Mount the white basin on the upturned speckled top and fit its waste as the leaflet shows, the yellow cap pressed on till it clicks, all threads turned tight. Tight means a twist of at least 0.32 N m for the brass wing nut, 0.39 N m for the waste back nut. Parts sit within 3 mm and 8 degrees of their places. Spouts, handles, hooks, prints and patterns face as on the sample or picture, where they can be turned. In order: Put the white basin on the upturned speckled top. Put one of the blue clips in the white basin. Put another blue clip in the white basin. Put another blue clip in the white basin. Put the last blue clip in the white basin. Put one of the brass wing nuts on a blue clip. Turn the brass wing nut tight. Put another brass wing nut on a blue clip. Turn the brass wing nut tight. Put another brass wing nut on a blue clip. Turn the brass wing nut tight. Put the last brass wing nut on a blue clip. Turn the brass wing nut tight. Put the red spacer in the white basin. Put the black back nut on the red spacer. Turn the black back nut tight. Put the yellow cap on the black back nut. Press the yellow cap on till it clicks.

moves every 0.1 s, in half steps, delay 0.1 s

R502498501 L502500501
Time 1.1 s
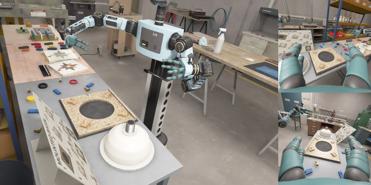C530 R413605566562507422424480438112t519434631i519566631m481566631r481434631e430576660 L550594488401507490489492599112t519566631i519434631m481434631r481566631e607643549

B502499495
B509497483
B517493467
B524490452
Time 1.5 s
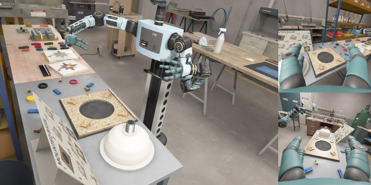C530 R410604569559507420422480441112t519434631i519566631m481566631r481434631e430576661 L545594487400507493492492599112t519566631i519434631m481434631r481566631e605643547

B530487440
B533485434
B534485432
B532486435
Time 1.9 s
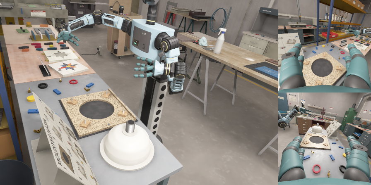C530 R389605590544507410412481456112t519434631i519566631m481566631r481434631e427576676 L506595485401507511511492599112t519566631i519434631m481434631r481566631e580643534

B528487442
B522490454
B515494469
B507497486
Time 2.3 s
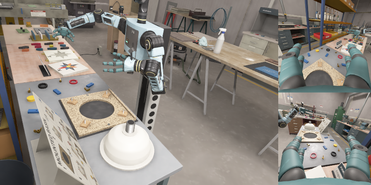C530 R375605613529507404406481471112t519434631i519566631m481566631r481434631e427576693 L474594490404507527526492596112t519566631i519434631m481434631r481566631e552643526

hold
hold
hold
hold
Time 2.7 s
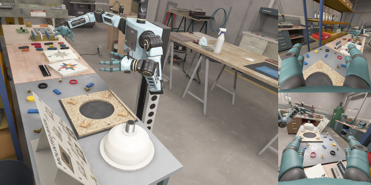C530 R375604615527507404406480472112t519434631i519566631m481566631r481434631e427576695 L473594491404507528528492596112t519566631i519434631m481434631r481566631e549643525

hold
hold
hold
hold
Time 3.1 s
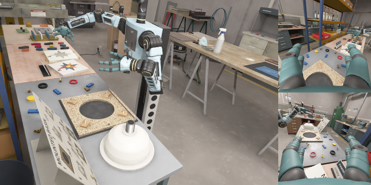C530 R374605615528507404406481472112t519434631i519566631m481566631r481434631e427576695 L472594491404507528528492596112t519566631i519434631m481434631r481566631e548643525

L514502482500500490500t500490500i500510500m500510500r500490500
L524506463499500478500t500488500i500512500m500512500r500488500
L536514438499498463500t500489500i500512500m500512500r500488500
L545522421499498453500t500489500i500511500m500511500r500489500
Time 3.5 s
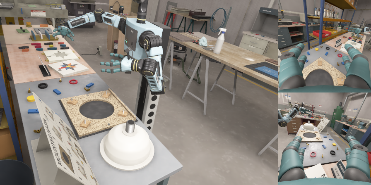C530 R375605615527507404406480472112t519434631i519566631m481566631r481434631e427576695 L474595487405514528527491596098t519556631i519443631m481443631r481557631e550641522

L551530407496496443500t500489500i500511500m500511500r500489500
L554536402497494439500t500489500i500511500m500511500r500489500
L558538399494492435500t500489500i500511500m500511500r500489500e552404419
L558540399494490435500t500489500i500511500m500511500r500489500e552396427
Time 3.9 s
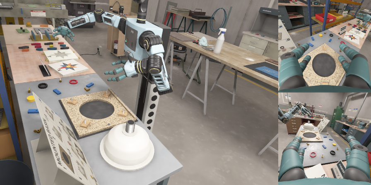C530 R375605614527507404406480472112t519434631i519566631m481566631r481434631e427576695 L482601472414543526522484596073t519544631i519455631m481455631r481545631e557631508

L558542399494490435500t500489500i500511500m500511500r500489500e546392435
L560542401493488436500t500488500i500511500m500511500r500489500e540386443
L563542402493488436500t500495500i500512500m500512500r500488500e527390450
L563540402491486436500t500494500i500505500m500505500r500495500
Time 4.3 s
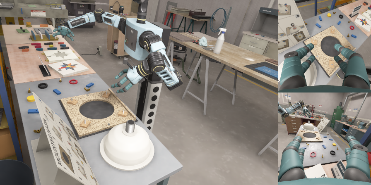C530 R375605614527507404406480472112t519434631i519566631m481566631r481434631e427576695 L492609455433571521510481598047t519530631i519467632m481467632r481533632e565614497

L565540404489486437500i500506500m500506500r500494500
L565542406487484437500t500491498i500511497m500511497r500489497
L568544407487484439500t500498499i500503499m500503499r500497499
L567546412485484440500
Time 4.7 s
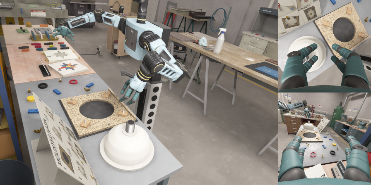C530 R375605614527507404406480472112t519434631i519566631m481566631r481434631e427576695 L503616439461591513497485599032t519524631i519476631m481476631r481524631e565598490

L561546421486484444500t500503501i500497501m500497501r500503501
L552546434486486450500
L540540451486488460500
L527534467489492470500
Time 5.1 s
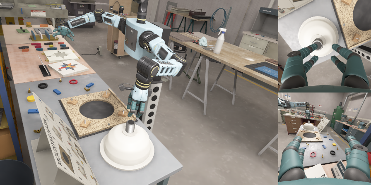C530 R375605614527507404406480472112t519434631i519566631m481566631r481434631e427576695 L512624426489599504485494599036t519526631i519474631m481474631r481526631e561586486

L516522482493494481500
hold
hold
hold
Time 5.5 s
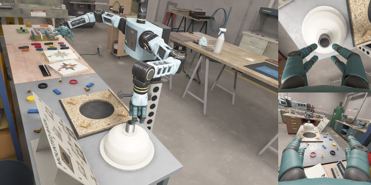C530 R375605614527507404406480472112t519434631i519566631m481566631r481434631e427576695 L515628422500600501481499598036t519526631i519474631m481474631r481526631e559582485

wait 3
L503498503
L503498505
hold
hold
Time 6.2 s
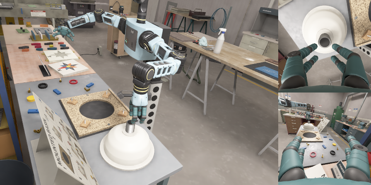C530 R375605614527507404406480472112t519434631i519566631m481566631r481434631e427576695 L515628422500600500481500598036t519526631i519474631m481474631r481526631e559582485

hold
L492504500
L481510498
L475514498
L473516498498500500500
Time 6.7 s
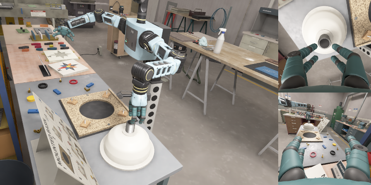C530 R375605614527507404406480472112t519434631i519566631m481566631r481434631e427576695 L514629422500600500481500598036t519526631i519474631m481474631r481526631e558581484

L481524498498502500500
L490530500
L498536500
L500540502
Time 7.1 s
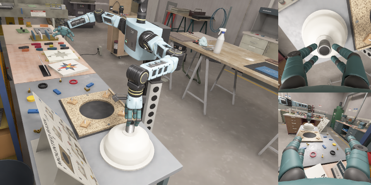C530 R375605614527507404406480472112t519434631i519566631m481566631r481434631e427576695 L510632422500600500482500598036t519526631i519474631m481474631r481526631e556578484

L502540501
L502540501
L502530501
L503520503
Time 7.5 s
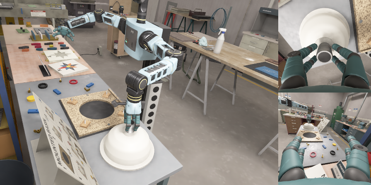C530 R375605614527507404406480472112t519434631i519566631m481566631r481434631e427576695 L510639421500600500482500598036t519526631i519474631m481474631r481526631e556579483

L503510503
hold
hold
hold
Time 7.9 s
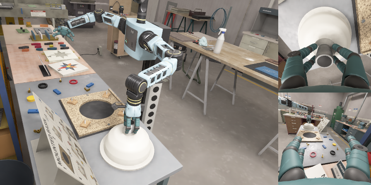C530 R375605614527507404406480472112t519434631i519566631m481566631r481434631e427576695 L510642422500600500482500598036t519526631i519474631m481474631r481526631e556579483

Lt500494500i500505500m500505500r500495500
hold
Li500505500m500505500r500495500
Lt500494500i500505500m500505500r500495500
Lt500494500i500505500m500505500r500495500
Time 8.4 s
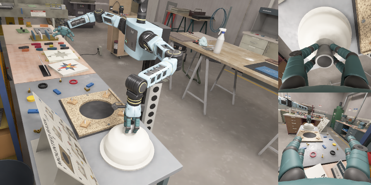C530 R375605614527507404406480472112t519434631i519566631m481566631r481434631e427576695 L510642421500600500482500598026t519521631i519478631m481478631r481522631e556579483

Lt500499500i500505500m500505500r500495500
Lt500498500i500501500m500501500r500499500
Lt500486494i500519492m500519492r500482492
Lt500477489i500532483m500532483r500469483
Lt500476488i500534481m500534481r500467481
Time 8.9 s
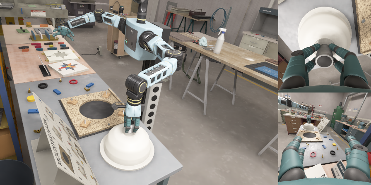C530 R375605614527507404406480472112t519434631i519566631m481566631r481434631e427576695 L510642422500600500482500598019t519517631i519482631m481483631r481517631e556579483

L500494502m500531482r500469483
L500482502t499476487i500536478m500534479r500466479
L499468504t499474485i500539474m500538475r500463475
L492450510500504500500t499471483i500542470m500541471r500459471
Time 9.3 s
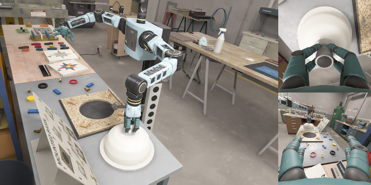C530 R375605614527507404406480472112t519434631i519566631m481566631r481434631e427576695 L510642421500600500482500598016t520515630i519483630m481484630r481515630e556579483

L480440521500510500500t499472484
L463434536500520500500
L446440550500528500500
L435448561500534500500
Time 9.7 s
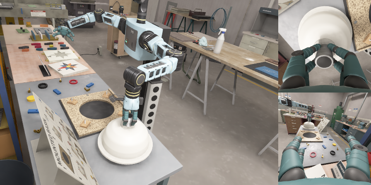C530 R375605614527507404406480472112t519434631i519566631m481566631r481434631e427576695 L506633424500600500489500599015t520514629i519483630m481485630r481515630e556579484

L431458570500538500500
L431464579500538500500
L432468585500538500500
L435470588500538502500
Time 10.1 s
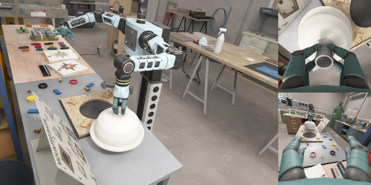C530 R375605614527507404406481472112t519434631i519566631m481566631r481434631e427576695 L495627435500600499510501600015t520514629i519483630m481485630r481515630e555577483

L436472592500538502500
L438476593502538501500
L441476595502538500500e481476497
L444478598502538500500
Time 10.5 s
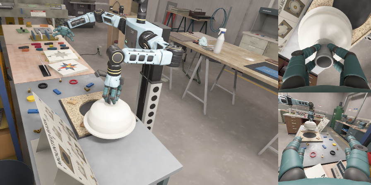C530 R375605614527507404406480472112t519434631i519566631m481566631r481434631e427576695 L484624449500600499531501595015t520514629i519483630m481485630r481515630e554574483

L446482600502538500500
L447486602502538501500
L449492603500538502500
L451498603500538502500
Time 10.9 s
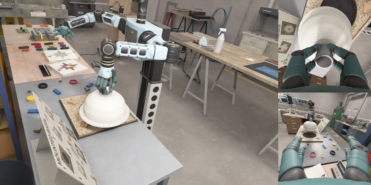C530 R375605614527507404406480472112t519434631i519566631m481566631r481434631e427576695 L475622465500600499551501586015t520514629i519483630m481485630r481515630e550570483

L452506600502536501500
L457516593502534501500
L463524583502530501500t498473485i501542469m501540470r501460471e456478498
L470528569502526501500
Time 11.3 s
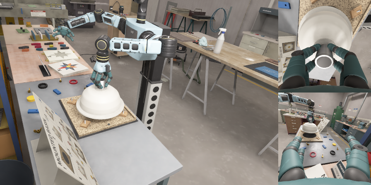C530 R375605614527507404406480472112t519434631i519566631m481566631r481434631e427576695 L467624481500600499567501574015t520514629i519483630m481485630r481515630e545564483

L475530556502520501500
L481528540502514501500i501542470m501540471r501460472
L486522528500510500500
L492512516500506500500
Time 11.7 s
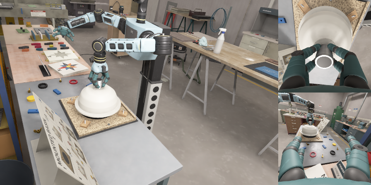C530 R375605614527507404406481472112t519434631i519566631m481566631r481434631e427576695 L462629489500600500575500566015t520514630i519483630m481485630r481515630e539562482

L498504509i501542469m501540470r501460471
Li501542469m501540470r501460471
Li501542469m501540470r501460471
Li501542469m501540470r501460471
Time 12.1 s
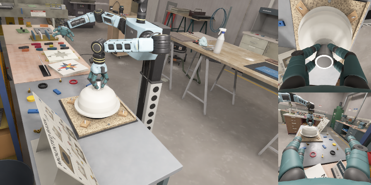C530 R375605614527507404406480472112t519434631i519566631m481566631r481434631e427576695 L461631490500600500576500565015t520514630i519484630m481485630r481515630e537561482

Li501542469m501540470r501460471
Li501542469m501540470r501460471
Li501542469m501540470r501460471
L500502502499500502500i501542469m501540470r501460471
L499510502i501542469m501540470r502460471
L499516502499500502500i502542469m502540470r502460471
L500518500i502542469m502540470r502460471
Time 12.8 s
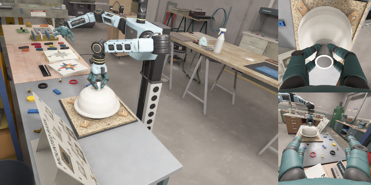C530 R375605614527507404406480472112t519434631i519566631m481566631r481434631e427576695 L461632490499600499576501565015t520514630i519484630m481485630r481515630e537561482

L502516501i502542469m502540470r502460471
L502514501i502542469m502540470r502460471
L502512501i502542469m502540470r502460471
L502512501i502542469m502540470r502460471
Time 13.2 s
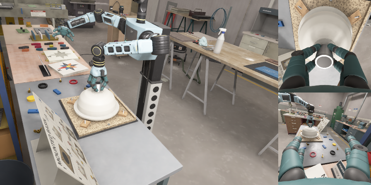C530 R375605614527507404406481472112t519434631i519566631m481566631r481434631e427576695 L461636490499600499576502565015t520514630i519484630m481485630r481515630e536562482

L502510501t498474486i502542469m502540470r502460471
L502508501i502542469m502540470r502460471
Li502542469m502540470r502460471
Li502542469m502540470r502460471
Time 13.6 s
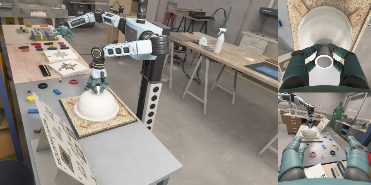C530 R375605614527507404406480472112t519434631i519566631m481566631r481434631e427576695 L461638490499600499576502565015t520514630i519484630m481485630r481515630e535562482

Li502542469m502540470r502460471
Li502542469m502540470r502460471
Li502542469m502540470r502460471
Li502542469m502540470r502460471
L502502501t499486494i501525488m501523488r501477489
L502500501t499500500i500499500m500499500r500500501
Lt500502500i500498500m500498500r500502500
Lt500504500i500497500m500496500r500504500
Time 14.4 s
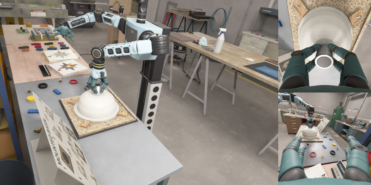C530 R375605615527507404406480472112t519434631i519566631m481566631r481434631e427576695 L461638491499600499576502565019t520516630i519481631m481483630r481516631e535562482

Lt500508500i500493500m500493500r500508500
Lt499510501i500492500m500491500r500510500
Lt499510501i500492500m500490500r500509500
Lt499504500i500497500m500496500r500504500
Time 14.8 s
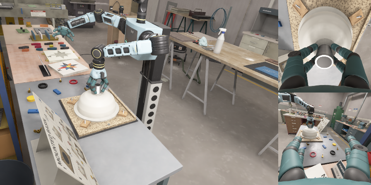C530 R375605614527507404406481472112t519434631i519566631m481566631r481434631e427576695 L461639490499600499576502565034t519524630i519475631m481476631r481524631e535562482

Lt499501500
Li500501500
L504498499
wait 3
R509502496498500517500t500506500i500494500m500494500r500506500 L504476499
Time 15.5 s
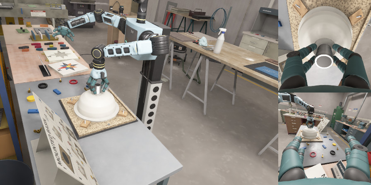C530 R375605615527507404406480472112t519434631i519566631m481566631r481434631e427576695 L461638490499600499576502565038t518527631i519473631m481473631r481527630e535562482

R518506487496498536500t500512500i500488500m500488500r500512500 L502452500500498502500
R528512481494496561500t500512500 L493428504500488508500
R537516474493494580500t500511500i500489500m500489500r500511500e513512521 L483418508500474518500
R540520472494492592500t500511500i500489500m500489500r500511500 L464428513503454530500
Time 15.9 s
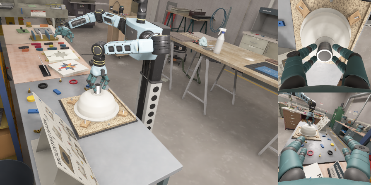C530 R377606613527510404411465471096t519445631i519556632m481556632r481444632e428576696 L461632490497600499575503566038t518527631i519473631m481473631r481527630e537561482

R542524471493488598500t500511500i500489500m500489500r500511500 L444446516506438542500
R542526469494486600500t500511500i500489500m500489500r500511500 L426474516509430547500
R540528470494482600500t500511500i500489500m500489500r500510500 L415496515514428550500e489504498
R539530468496480600500t500511500i500489500m500489500r500511500 L409518514517428551500e477504497
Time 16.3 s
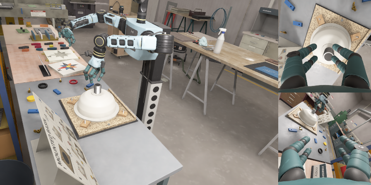C530 R383610608524520405443424469072t519457631i519545632m481545632r481455632e431578701 L452623493478597497550514586038t518527631i519473631m481473631r481527630e540560483

R540532470496476600500t500511500i500489500m500489500r500511500 L406532513521432551500e466506496
R542532469498474599500t500510500i500489500m500489500r500511500 L409540514522438548500e456506496
R540532472497472597500t500505500i500494500m500494500r500510500 L415540513524446546500e449498500
R540532472497470597500t500504499i500494499m500494499r500506499 L427534514520458538500e450490504
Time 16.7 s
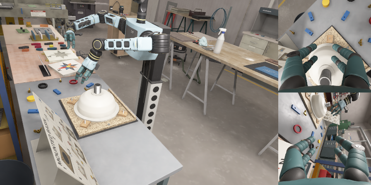C530 R389616603521531407497405468046t519470632i519533632m481533632r481467632e433579703 L436627494454589493509512599038t518527631i519473631m481473631r481527630e535561483

R540532470499468597500t500504499i500495499m500495499r500505499 L443524512518468531500e456492505
R542532469499464597500t500512497i500483496m500483496r500515496 L465514509511482520500
R542532469501462595500t500503500i500494499m500494499r500506499
R542532469502460594500t500498501i500501501m500501501r500499501
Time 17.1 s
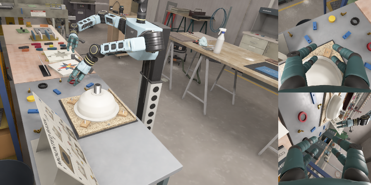C530 R395622598517541410553420473032t519477630i519525631m481525631r481476631e434579703 L425631496441580491487501599038t518527631i519473631m481473631r481527630e527560483

R542532469502460594500
R542532469504458594500i500505501m500505501 L502500500500500502500
R542532469504456592500t500498500r500497500
R542532469505452589500
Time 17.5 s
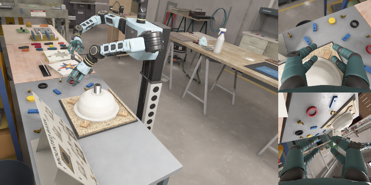C530 R402628592512551415591460489033t519475631i519525631m481525631r481476631e433580703 L424631496439579491486500599038t518527631i519473631m481473631r481527630e527560483

R542532471507450589500e482490478
R544534471509448586500e480484476
R544534471509448586500
R542532469511446586500
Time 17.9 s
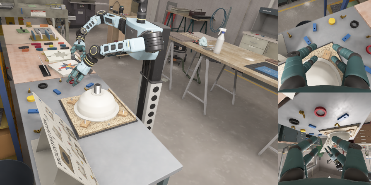C530 R408634587507559420598509516035t519474631i519525631m481525631r481474631e431578700 L424631496439579491486500599038t518527631i519473631m481473631r481527630e527560483

R542532469511444586500 L502498501
R542532471512442583500e471492458
R544532471514440583500e471498456
R542532471516440581500
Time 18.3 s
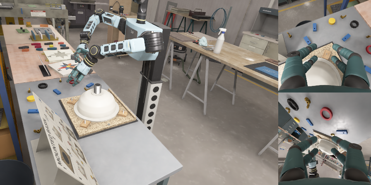C530 R414640582501566425573550546035t519474631i519526631m481526631r481474631e426576694 L424631496439579491486500599038t518527631i519473631m481473631r481527630e527560483

R542530469518440580500
R542532469517438578500
R540532470519436578500
R540532470520434575500e469490425
